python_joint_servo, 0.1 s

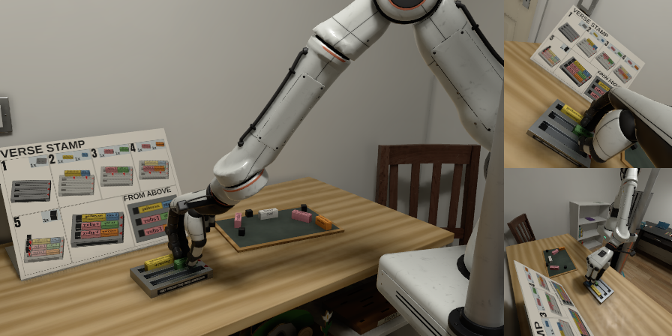R joints -62 32 115 -109 31 124, 437 512 46, 14 7 -99, 91 37 15, 19, tips 21 46 176, 33 87 177, 9 86 176, -14 61 79, -31 60 72. Torso joints 555. Camera -533 620 548, 92 -24 -29, -25 -97 2
arm.servo_j([-1.076, 0.557, 2.000, -1.898, 0.546, 2.168])
arm.gripper.move(0.019)
arm.move_thumb(0.021, 0.046, 0.176)
arm.move_index(0.033, 0.087, 0.177)
arm.move_middle(0.009, 0.086, 0.176)
arm.move_ring(-0.014, 0.061, 0.079)
arm.move_little(-0.031, 0.060, 0.072)
torso.move(0.555)

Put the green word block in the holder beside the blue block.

arm.servo_j([-1.077, 0.555, 1.997, -1.890, 0.546, 2.159])
arm.gripper.move(0.022)
arm.move_index(0.033, 0.089, 0.177)
arm.move_middle(0.009, 0.090, 0.178)
arm.move_little(-0.030, 0.059, 0.073)
